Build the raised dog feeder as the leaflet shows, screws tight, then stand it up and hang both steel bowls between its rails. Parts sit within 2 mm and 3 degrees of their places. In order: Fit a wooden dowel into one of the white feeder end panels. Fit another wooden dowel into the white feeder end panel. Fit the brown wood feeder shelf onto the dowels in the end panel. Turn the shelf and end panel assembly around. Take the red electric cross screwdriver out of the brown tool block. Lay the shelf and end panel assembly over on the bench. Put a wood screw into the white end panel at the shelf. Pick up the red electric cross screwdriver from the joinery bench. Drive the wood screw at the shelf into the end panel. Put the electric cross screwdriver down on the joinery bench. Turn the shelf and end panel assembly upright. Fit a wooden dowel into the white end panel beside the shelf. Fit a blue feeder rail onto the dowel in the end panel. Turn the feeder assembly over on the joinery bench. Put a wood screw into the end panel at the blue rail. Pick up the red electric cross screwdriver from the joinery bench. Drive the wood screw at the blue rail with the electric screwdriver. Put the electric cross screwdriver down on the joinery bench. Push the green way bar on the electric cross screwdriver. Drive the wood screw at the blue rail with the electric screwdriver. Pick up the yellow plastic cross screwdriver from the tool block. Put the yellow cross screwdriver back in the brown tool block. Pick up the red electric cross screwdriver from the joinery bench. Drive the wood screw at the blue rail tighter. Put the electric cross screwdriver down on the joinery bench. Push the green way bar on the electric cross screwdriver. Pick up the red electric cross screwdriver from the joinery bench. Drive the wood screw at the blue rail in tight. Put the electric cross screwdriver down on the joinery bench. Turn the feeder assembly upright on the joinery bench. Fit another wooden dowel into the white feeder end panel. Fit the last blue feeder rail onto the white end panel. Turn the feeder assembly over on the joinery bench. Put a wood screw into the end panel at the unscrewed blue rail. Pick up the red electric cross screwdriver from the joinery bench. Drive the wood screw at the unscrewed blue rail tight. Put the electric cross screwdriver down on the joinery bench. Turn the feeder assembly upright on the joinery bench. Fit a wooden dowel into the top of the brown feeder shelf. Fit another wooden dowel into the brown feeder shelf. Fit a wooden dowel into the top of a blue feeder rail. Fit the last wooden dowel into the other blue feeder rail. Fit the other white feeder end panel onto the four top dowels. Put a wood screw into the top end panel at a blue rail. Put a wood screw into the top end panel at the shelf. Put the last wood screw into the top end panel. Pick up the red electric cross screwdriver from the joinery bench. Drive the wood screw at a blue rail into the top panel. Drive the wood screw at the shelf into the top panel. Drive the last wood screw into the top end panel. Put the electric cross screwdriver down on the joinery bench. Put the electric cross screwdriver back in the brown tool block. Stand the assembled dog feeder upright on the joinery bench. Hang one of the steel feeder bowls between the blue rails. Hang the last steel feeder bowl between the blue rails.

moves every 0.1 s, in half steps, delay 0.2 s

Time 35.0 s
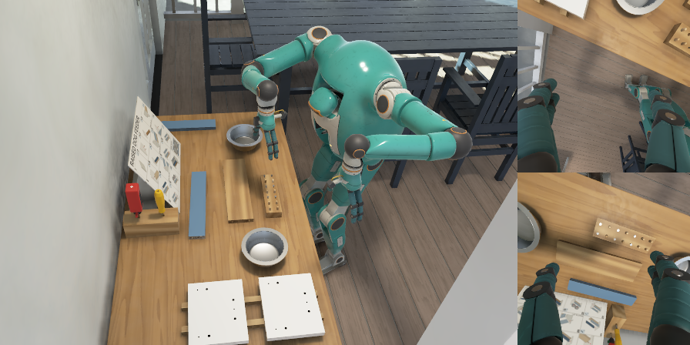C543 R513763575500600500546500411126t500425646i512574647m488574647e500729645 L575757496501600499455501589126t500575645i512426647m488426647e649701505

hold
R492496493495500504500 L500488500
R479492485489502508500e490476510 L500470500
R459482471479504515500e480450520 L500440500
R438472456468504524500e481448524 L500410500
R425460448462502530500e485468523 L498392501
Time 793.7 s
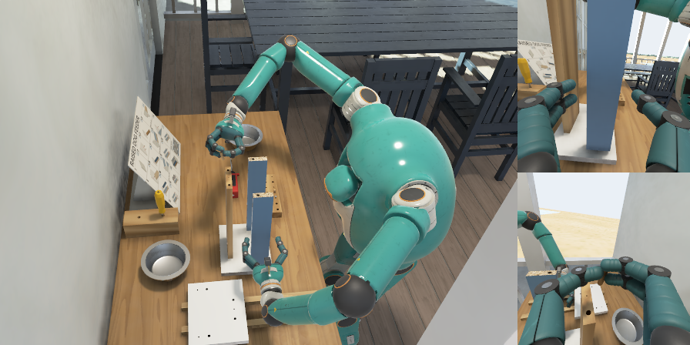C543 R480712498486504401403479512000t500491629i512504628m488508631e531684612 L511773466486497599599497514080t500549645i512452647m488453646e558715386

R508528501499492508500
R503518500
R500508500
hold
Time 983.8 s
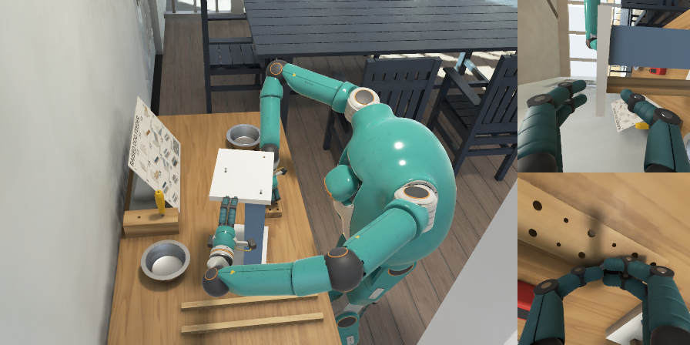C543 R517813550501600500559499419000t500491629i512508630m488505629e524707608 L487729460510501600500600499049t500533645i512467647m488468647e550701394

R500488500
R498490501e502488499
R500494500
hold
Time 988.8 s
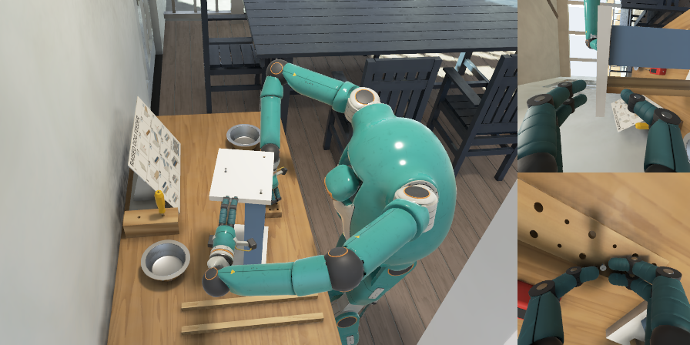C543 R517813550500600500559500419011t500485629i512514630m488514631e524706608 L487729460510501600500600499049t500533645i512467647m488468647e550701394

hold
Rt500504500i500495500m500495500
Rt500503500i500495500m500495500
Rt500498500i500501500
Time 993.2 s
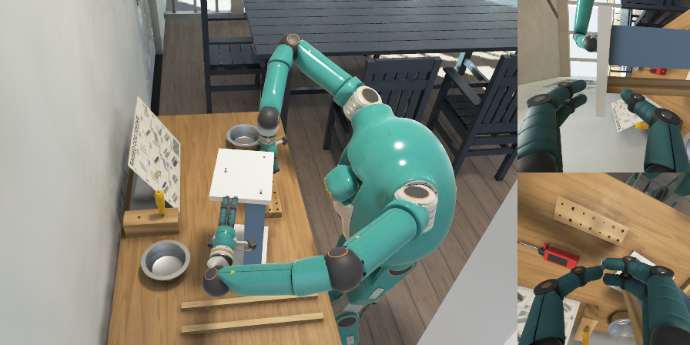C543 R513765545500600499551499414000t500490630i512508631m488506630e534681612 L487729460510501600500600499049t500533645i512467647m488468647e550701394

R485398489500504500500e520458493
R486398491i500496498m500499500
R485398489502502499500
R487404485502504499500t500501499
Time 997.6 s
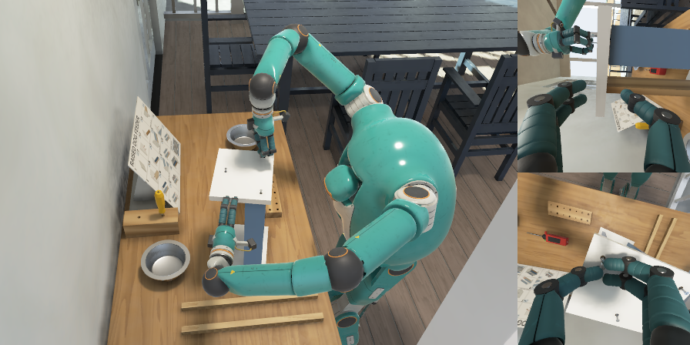C543 R509719511505600501538499407000t500491629i512508630m488506630e532660582 L487729460510501600500600499049t500533645i512467647m488468647e550701393

R500506500
hold
hold
hold
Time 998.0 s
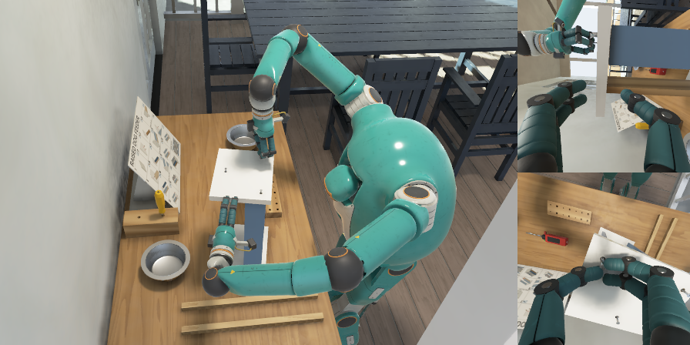C543 R509720511505600501538499407000t500491629i512508630m488506630e531661582 L487729460510501600500600499049t500533645i512467647m488468647e550701393

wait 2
R499502498
R499506498
R500510500
R500510500
R498508501
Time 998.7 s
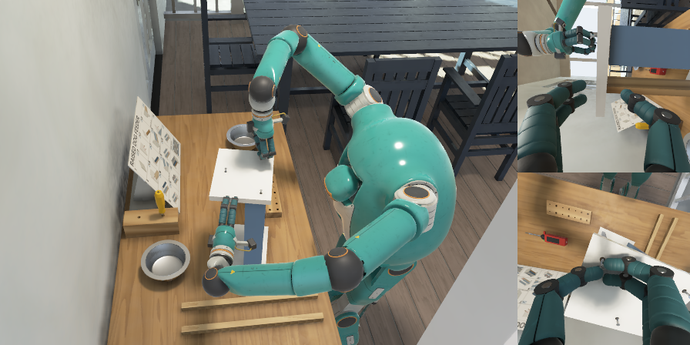C543 R509721511505600501538499407000t500491629i512508630m488506630e531661582 L487729460510501600500600499049t500533645i512467647m488468647e550701393

R500506500
hold
hold
R500500500
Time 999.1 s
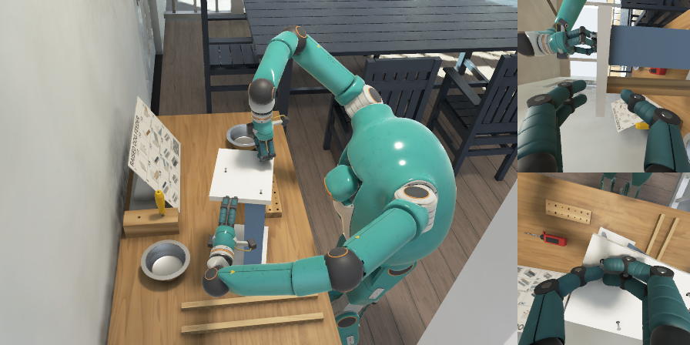C543 R509723511505600501538499407000t500491629i512508630m488506630e531662582 L487729460510501600500600499049t500533645i512467647m488468647e550701393

hold
Ri500498499
Rt500501500i500499500
Rt500499500i500501500m500501500
Rt500497500i500502500m500503500
Rt500496500i500503500m500504500
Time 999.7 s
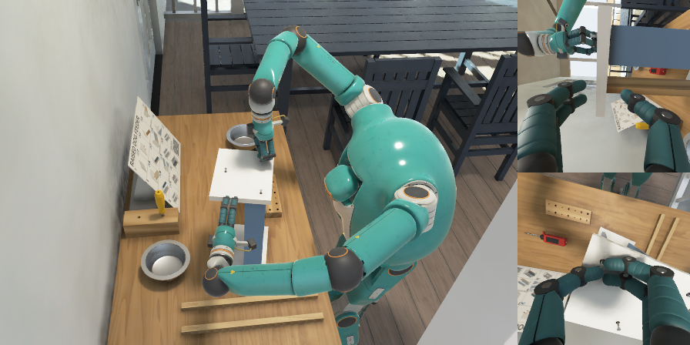C543 R509723511505600501538499407000t500491630i512508631m488506630e531662582 L487729460510501600500600499049t500533645i512467647m488468647e550701393

Rt500495500i500504500m500505500
Rt500496500i500505500m500507501
hold
hold
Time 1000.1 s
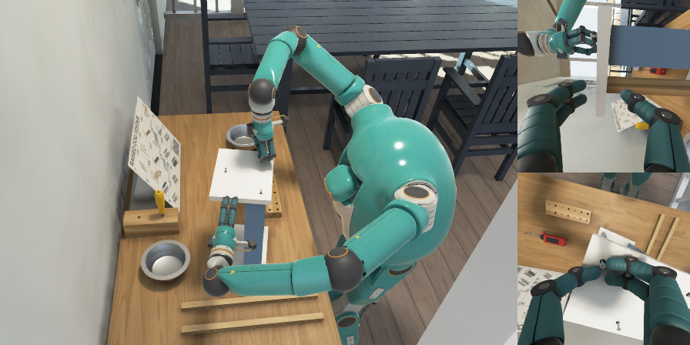C543 R509723511505600501538499407006t500487630i512511631m488509630e531662582 L487729460510501600500600499049t500533645i512467647m488468647e550701393

hold
hold
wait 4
R500496500
R500490500
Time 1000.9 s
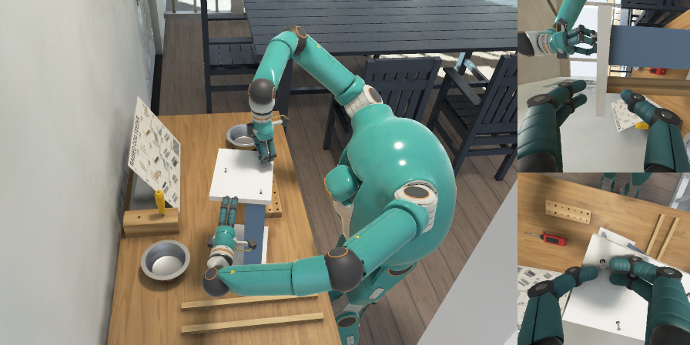C543 R509723511505600501538499407013t500484630i512515631m488515631e531662582 L487729460510501600500600499049t500533645i512467647m488468647e550701393

R500480500
R500476500
R500480500
R500488500
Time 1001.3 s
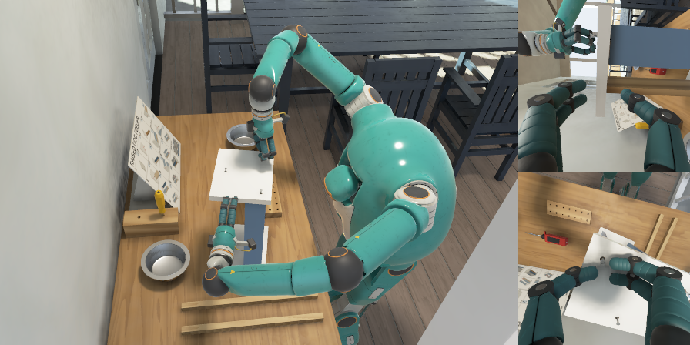C543 R509720511505600501538499407013t500484630i512515631m488515631e531661582 L487729460510501600500600499049t500533645i512467647m488468647e550701393

R500494500
hold
hold
hold
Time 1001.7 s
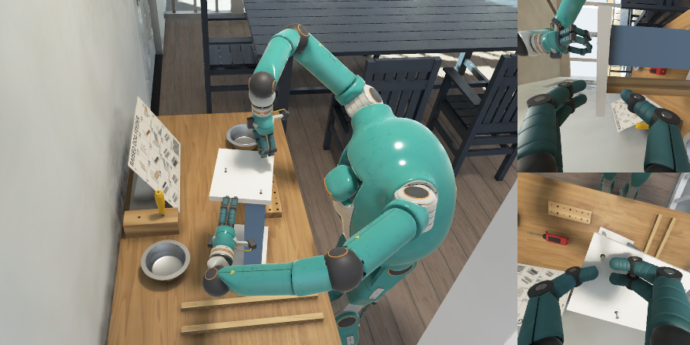C543 R509718511505600501538499407013t500484630i512515631m488515631e532660581 L487729460510501600500600499049t500533645i512467647m488468647e550701393

hold
Rt500497502i500502502m500503502
Rt500485512i500514511m500515511
Rt500466518i500536518m500536518
Rt500451514i500548514m500548514
Rt500458504i500543504m500543504
Rt500472498
Ri500512497m500512497
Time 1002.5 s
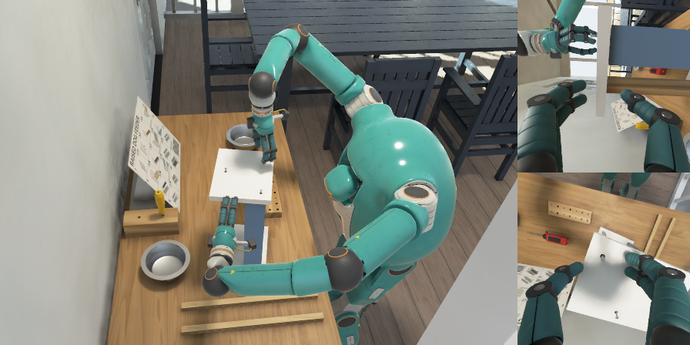C543 R509718511505600501538499407077t500453648i512547649m488547648e532660581 L487729460510501600500600499049t500533645i512467647m488468647e550701393

Rm500505499
hold
R505494504500496500500t500508500i500491500m500490500
R514486509497488500500t500512499i500488500m500487500
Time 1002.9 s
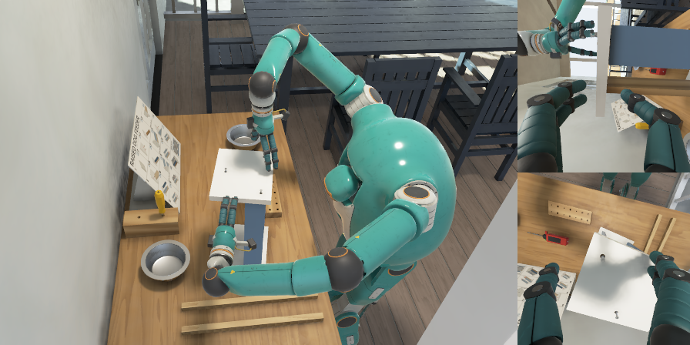C543 R509718511505600501538499407126t500425646i512573647m488574646e532660581 L487729460510501600500600499049t500533645i512467647m488468647e550701393

R529476516492476499500t500511499i500488500m500488500
R544464522486462498500t500509499i500489500m500489500
R543468528486452498500t500507500i500489500m500488500
R531484532489446498500t500506500i500489500m500488500
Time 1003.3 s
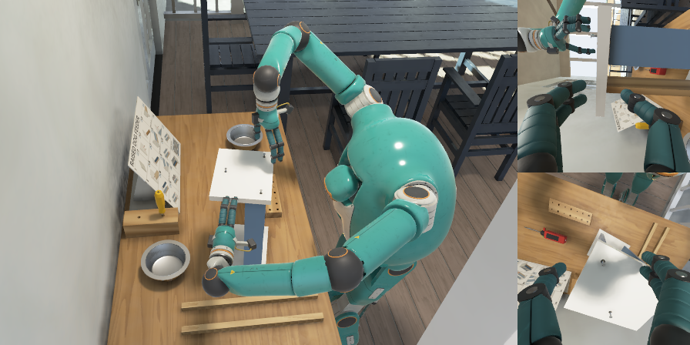C543 R515713514506600496553494416104t500438645i512559647m488559647e534660588 L487729460510501600500600499049t500533645i512467647m488468647e550701393

R511508532492444499500t500506500i500489500m500488500
R494528532496442501500t500507500i500489500m500488500e495526531
R484540532497444502500t500508500i500490500m500495500
R481542531497442502500t500509500i500495500m500495500
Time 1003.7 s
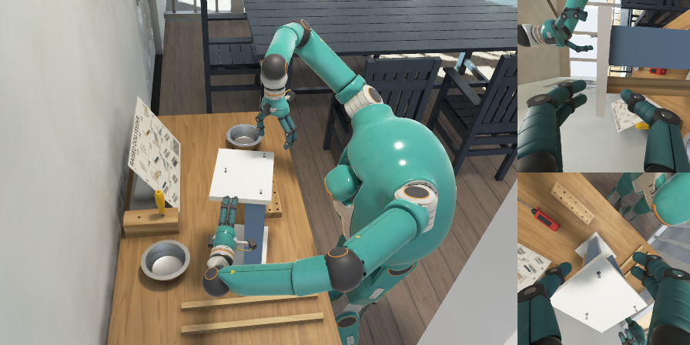C543 R519712520508599492580489441085t500445646i512547647m488546647e535663596 L487729460510501600500600499049t500533645i512467647m488468647e550701394

R482542533498442504500t500509500i500497500
R480542534498442504500t500505500i500499500m500499500
R481544531498442504500t500507500i500491499m500492499
R481544531497442502500t500502500i500499500m500499500
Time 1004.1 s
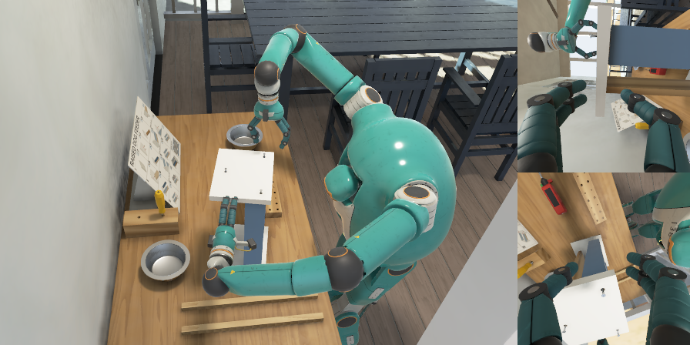C543 R515721527509599493597490480068t500455646i512540647m488540647e533670601 L487729460510501600500600499049t500533645i512467647m488468647e550701394

R482542533495442504500t500509499i500494499m500494499
R482542533496442505500t500501500i500503500m500503500e502526523
R482542533498442504500e503522520
R482542530498442504500
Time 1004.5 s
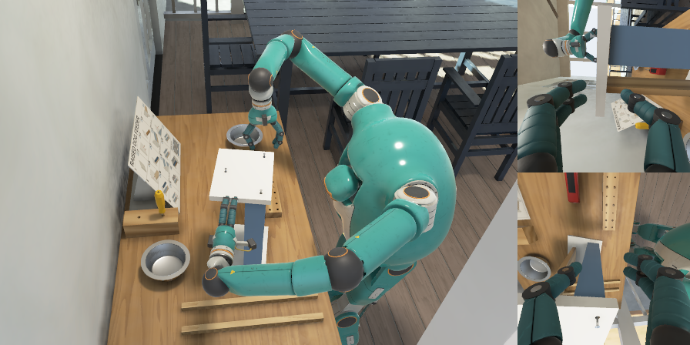C543 R510731534509599494597493523057t500461645i512535646m488536646e532678607 L487729460510501600500600499049t500533645i512467647m488468647e550701394

R481544531497442502500
R481542531498440504500
R482542533498442504500
R484542532495442504500
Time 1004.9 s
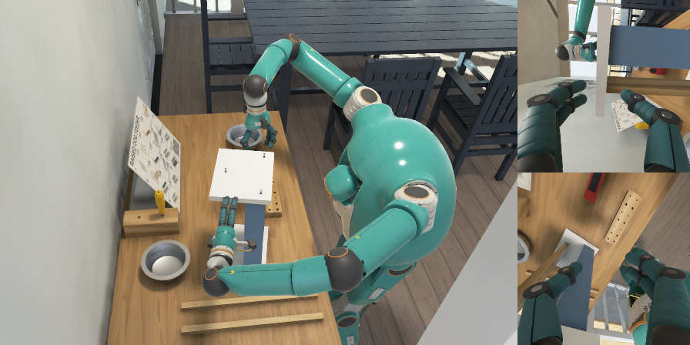C543 R506740541508600496578496562062t500460646i512538646m488539646e532683611 L487729460510501600500600499049t500533645i512467647m488468647e550701394

R482542530497442502500
R481542529498442501500
R480544527498440501500
R482544523500442500500e498518504
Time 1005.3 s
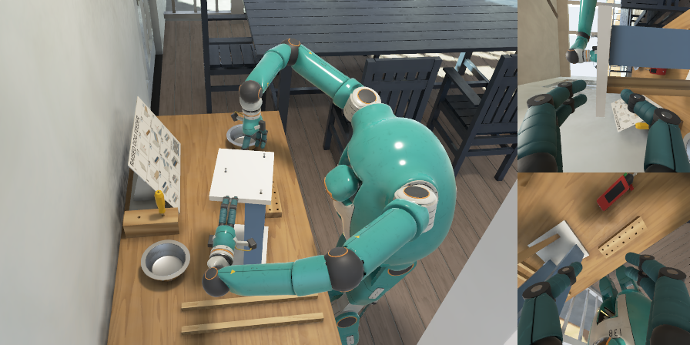C543 R502749548508600497544499590062t500460646i512538646m488539646e533690616 L487729460510501600500600499049t500533645i512467647m488468647e550701394

R483546520502442499500e493516498
R481544519503440498500
R483546520503440498500
R483544520502442499500
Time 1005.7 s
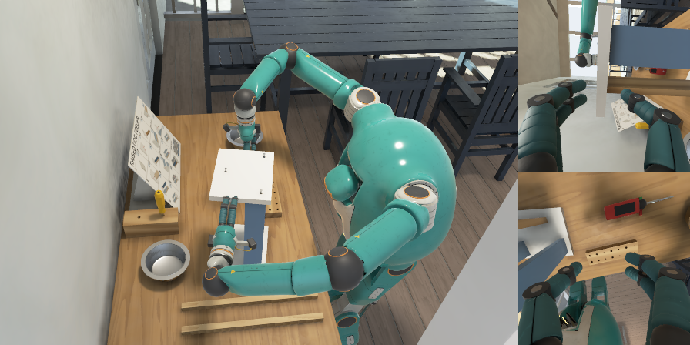C543 R498759553509600501502499600062t500460646i512538646m488539646e532694617 L487729460510501600500600499049t500533645i512467647m488468647e550701394

R484546519500442497500
R483544517502442496500
R481546519503442498500
R481544519502442499500
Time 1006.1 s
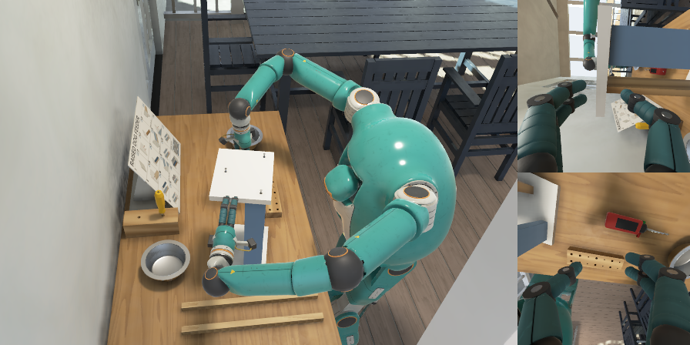C543 R494769557509599506459498591062t500460646i512538646m488539646e530700616 L487729460510501600500600499049t500533645i512467647m488468647e550701394

R483544520502440499500
R484544519502442499500e496514498
R484546519503442498500
R481546519502442496500
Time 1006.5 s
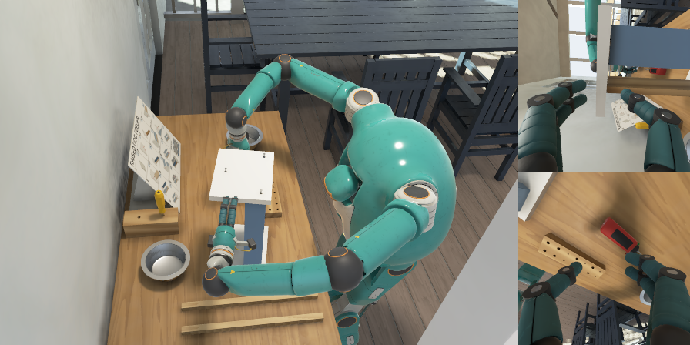C543 R490780562506599512421498561062t500460646i512538646m488539646e529706615 L487729460510501600500600499049t500533645i512467647m488468647e550701394

R483546520502440496500
R483544520502442499500
R486540518502446499500
R488534514502454499500
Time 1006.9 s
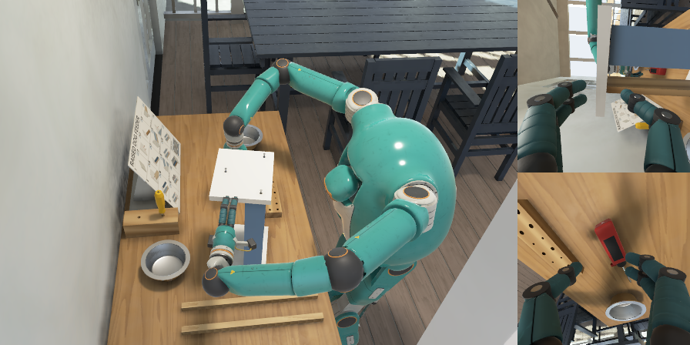C543 R486788566503599515403499526062t500460646i512538646m488539646e528709614 L487729460510501600500600499049t500533645i512467647m488468647e550701393

R491526512502466499500
R493516508500478500500
R496508505500488500500
R498504501
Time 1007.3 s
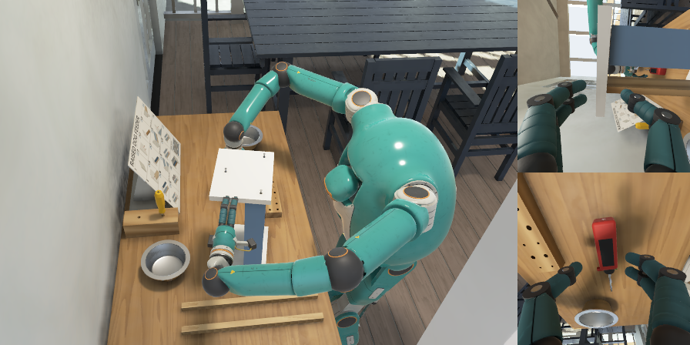C543 R484795569499599517400500496062t500460646i512538646m488539646e528712615 L487729460510501600500600499049t500533645i512467647m488468647e550701393

R500502500500498500500
hold
hold
hold
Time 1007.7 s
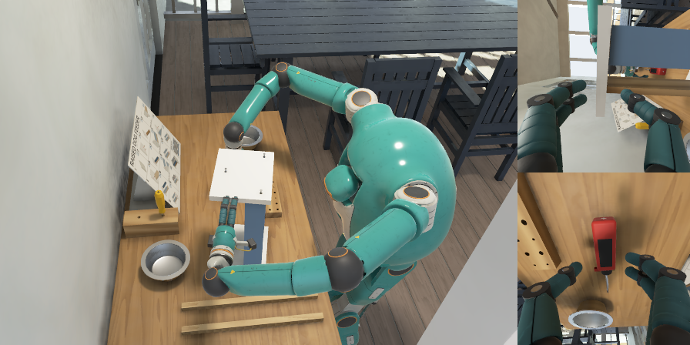C543 R484796569498599517400500491062t500460646i512538646m488539646e528713615 L487729460510501600500600499049t500533645i512467647m488468647e550701393

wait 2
R500514503
R496530505
R495550511
R493562515500498500500
R495560514
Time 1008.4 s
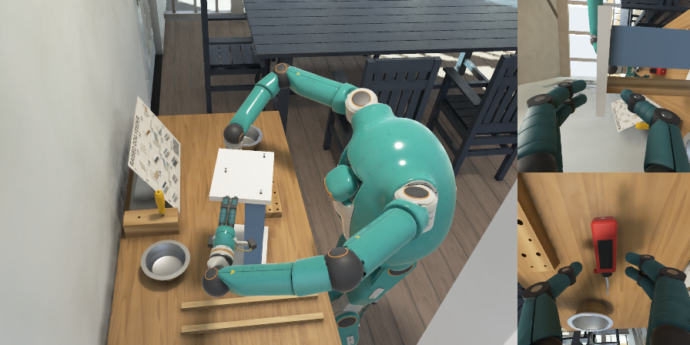C543 R483800570499599517400500492062t500460646i512538646m488539646e528716614 L487729460510501600500600499049t500533645i512467647m488468647e550701393

R496546508500498500500
R499530506
R501518502
hold
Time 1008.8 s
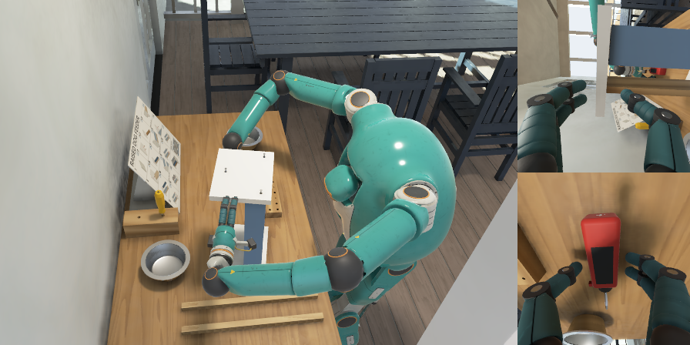C543 R482811572499599517400500491062t500460646i512538646m488539646e527721614 L487729460510501600500600499049t500533645i512467647m488468647e550701393

hold
hold
Rt500505500i500495500m500495500
hold
Rt500505500i500495500m500495500
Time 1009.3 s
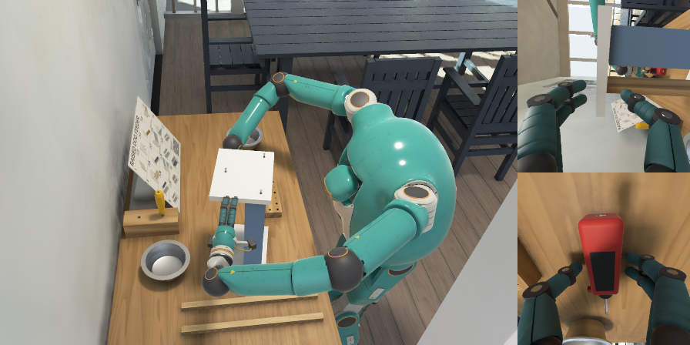C543 R482813572499599517400500490062t500460646i512538646m488539646e527722613 L487729460510501600500600499049t500533645i512467647m488468647e550701393

Rt500505500i500495500m500495500
Rt500505500i500495500m500495500
Rt500505500i500495500m500495500
Rt500505500i500495500m500495500
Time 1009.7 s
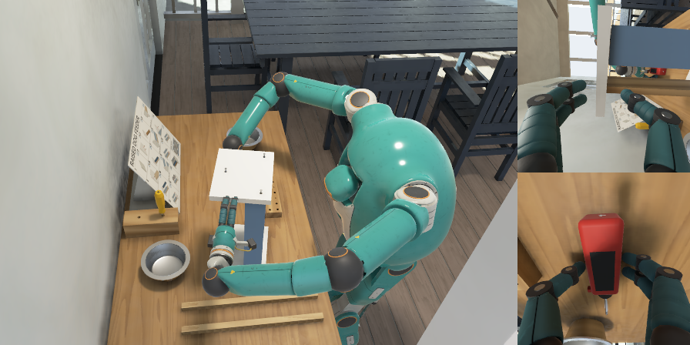C543 R482813572499599517400500490051t500465646i512533646m488534646e527722613 L487729460510501600500600499049t500533645i512467647m488468647e550701393

Rt500506500i500495500m500495500
Rt500506500i500495500m500495500
Rt500501500i500501500m500499500
Rt500515495i500489497m500490497
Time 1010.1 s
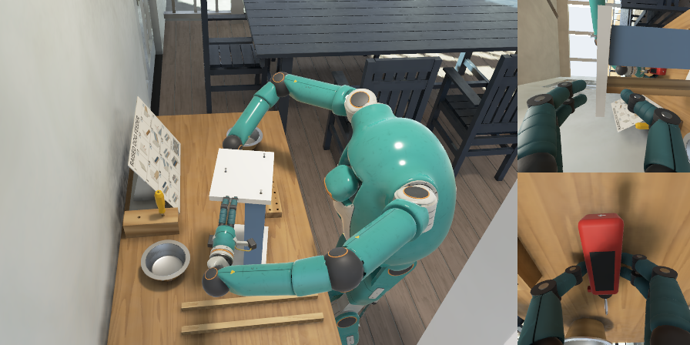C543 R482813572499599517400500490039t500472646i512528647m488528647e527722613 L487729460510501600500600499049t500533645i512467647m488468647e550701393

Rt500530487i500477492m500478493
Rt500539479i500468488m500470488
Rt500538480i500469488
Rm500469488
hold
Ri500468488
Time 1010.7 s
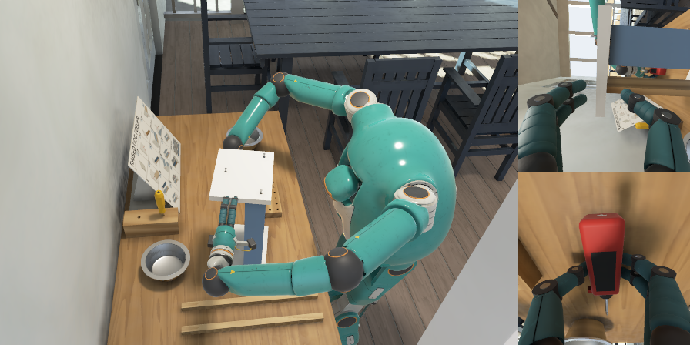C543 R482813572499599517400500490035t500475645i512527646m488527646e527722613 L487729460510501600500600499049t500533645i512467647m488468647e550701393

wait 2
R500482500
R499458498e502470506
R500426490492504499500
R505402479485506496500
R509392468474508495500
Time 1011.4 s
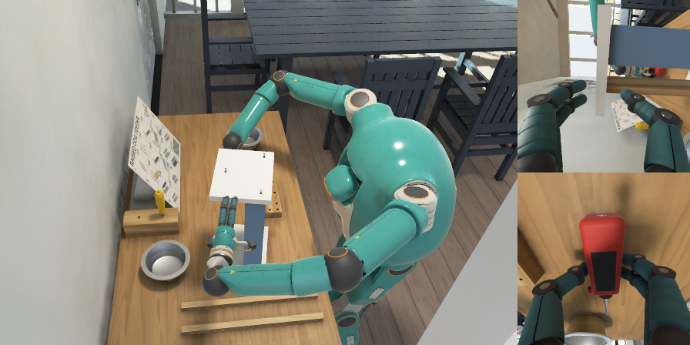C543 R482810572498599517400500490035t500475645i512527646m488527646e527719614 L487729460510501600500600499049t500533645i512467647m488468647e550701393

R511390455464512492500
R514392448457514489500
R514392445455514489500
R513392446455514489500
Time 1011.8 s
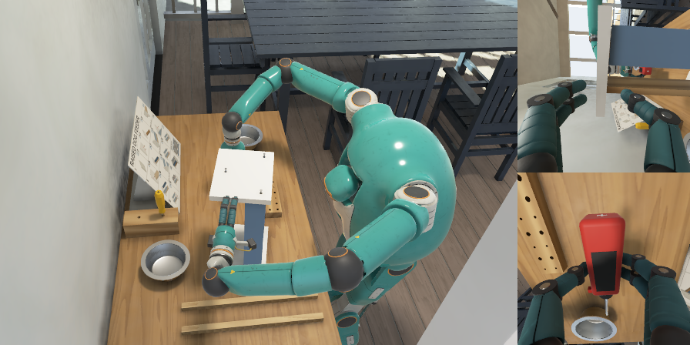C543 R484788566503600498400503496035t500475645i512527646m488527646e532710620 L487729460510501600500600499049t500533645i512467647m488468647e550701394

R513394446456514490500e521474519
R514396445457512492500e522476516
R517394445461510494500e519480513
R518394447466506498500e514482509
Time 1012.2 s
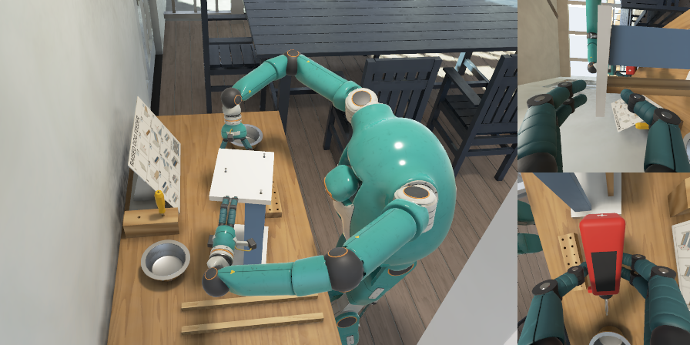C543 R487765553508593465401511505035t500475645i512527646m488527646e537704624 L487729460510501600500600499049t500533645i512467647m488468647e550701393

R522396449473502500500e508480504
R524396448475500503500e506478501
R524390448476498505500e506474498
R525392447478498507500e501476494
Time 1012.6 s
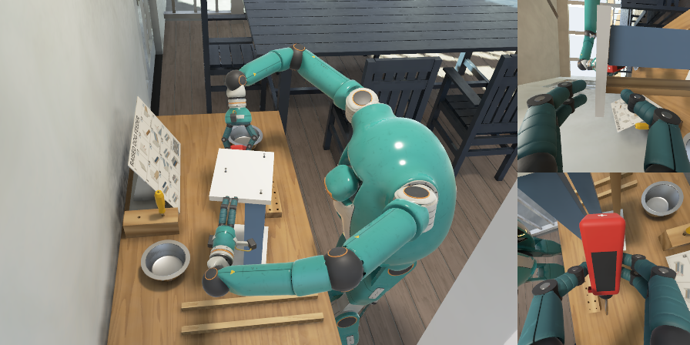C543 R492742541509582443401514506035t500475645i512527646m488527646e540700627 L487729460510501600501600499049t500533645i512467647m488468647e550701394

R525394447479498505500e498476491
R525396447478498504500e495478489
R525392447478496507500e491478484
R524398448479498505500e490478483
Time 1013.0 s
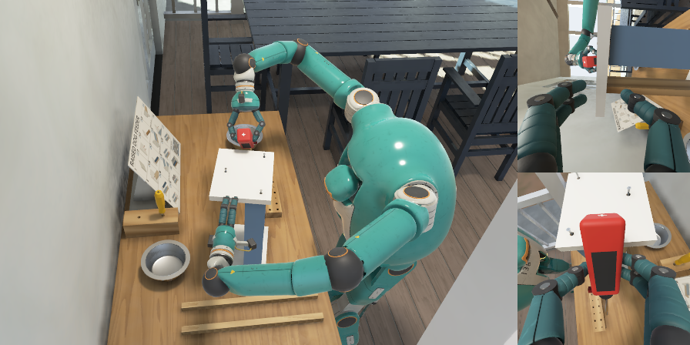C543 R497719529506572430401511503035t500475645i512527646m488527646e541694626 L487729460510501600501600499049t500533645i512467647m488468647e550701394

R523394446478498507500
R523406441476498505500
R521418430474496505500
R517442411469496505500
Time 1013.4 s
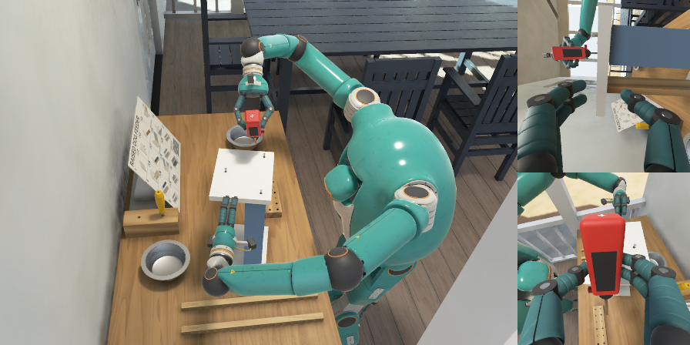C543 R502695518505560420400507499035t500475645i512527646m488527646e539689622 L487729460510501600500600499049t500533645i512467647m488468647e550701394

R511464397467496502500e462508458
R510480388465496503500e456516450
R510484388465496503500e454522444
R509490407471496501500e461524447
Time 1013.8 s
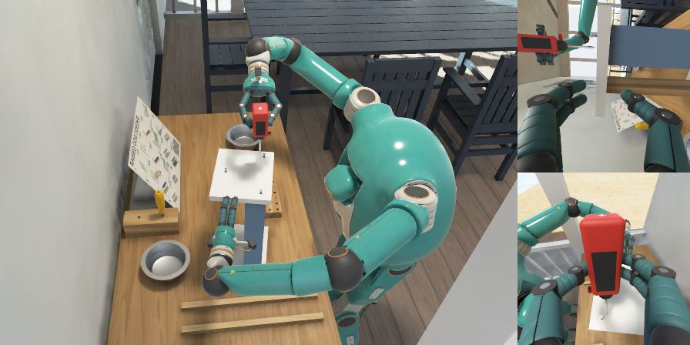C543 R506682499506541409400504495035t500475645i512527646m488527646e532689614 L487729460510501600500600499049t500533645i512467647m488468647e550701394

R507492428477496502500t500536482i500468487e471520457
R503494453484498502500
R500500473490500500500
R502496489
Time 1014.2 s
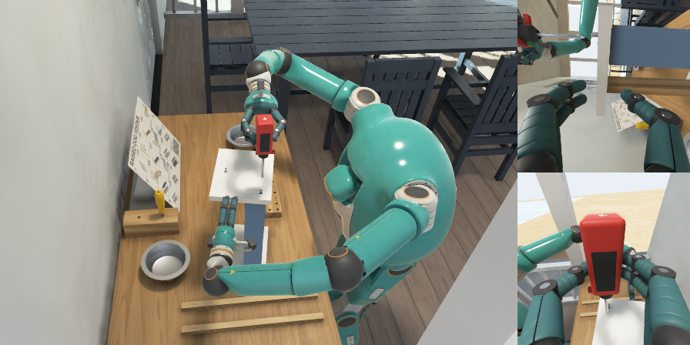C543 R508678478509521403400501491035t500475645i512527646m488527646e523693602 L487729459510501600500600499049t500533645i512467647m488468647e550701394

R502498496
hold
hold
hold
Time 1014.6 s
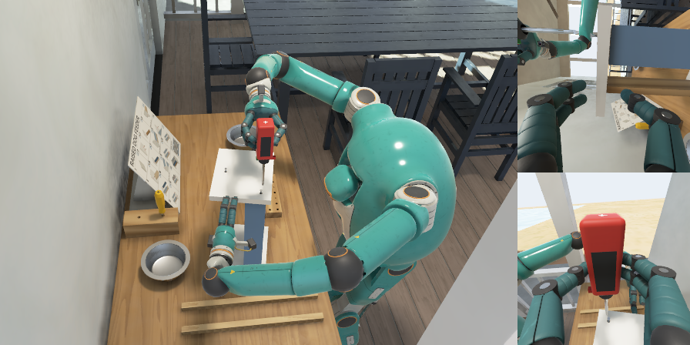C543 R509678474509517402400500491035t500475645i512527646m488527646e522694600 L487729460510501600500600499049t500533645i512467647m488468647e550701394

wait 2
R498502501
R498506501498500501500
R498510504
R498512504
R498510504500500503500
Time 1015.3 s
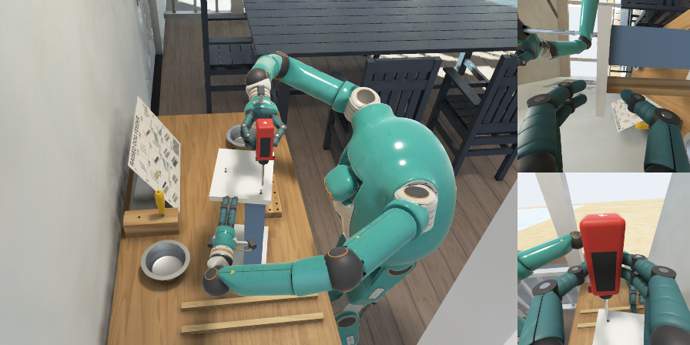C543 R508679474509517402400500491035t500475645i512527646m488527646e521695600 L487729460510501600500600499049t500533645i512467647m488468647e550701394

R498508501
R499506498
R500506497
R500506497
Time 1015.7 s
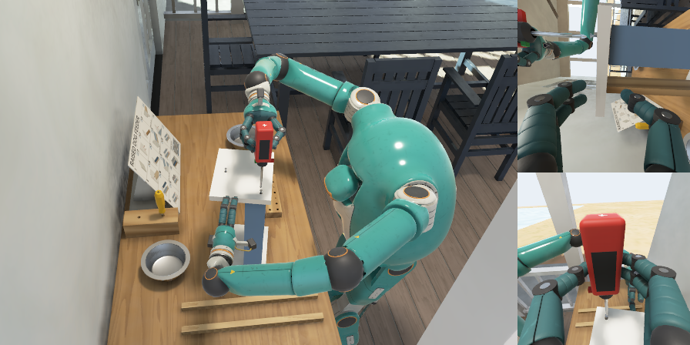C543 R508681475508516402400499491035t500475645i512527646m488527646e521697601 L487729460510501600500600499049t500533645i512467647m488468647e550701394

R502508499
R502508499
R500508500
R500510500
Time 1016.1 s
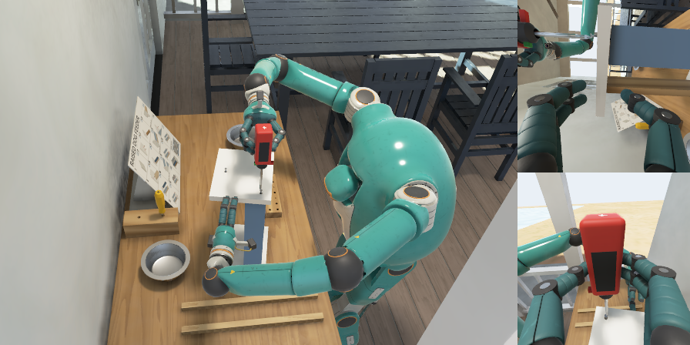C543 R508683474508516402400499491035t500475645i512527646m488527646e521698601 L487729460510501600500600499049t500533645i512467647m488468647e550701394

R500510500
hold
hold
hold
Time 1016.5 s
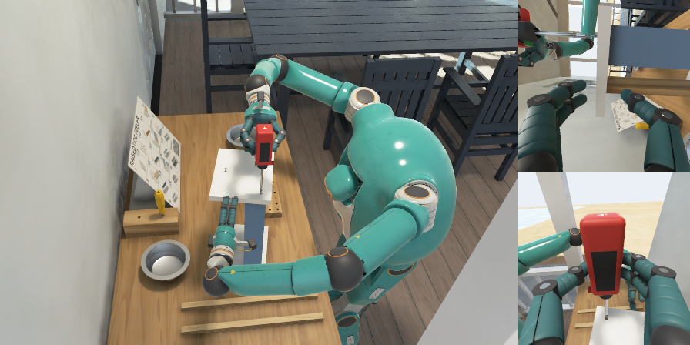C543 R508683474508516402400499491035t500475645i512527646m488527646e521698601 L487729460510501600500600499049t500533645i512467647m488468647e550701394

hold
R500514500
R498520501
R497520500
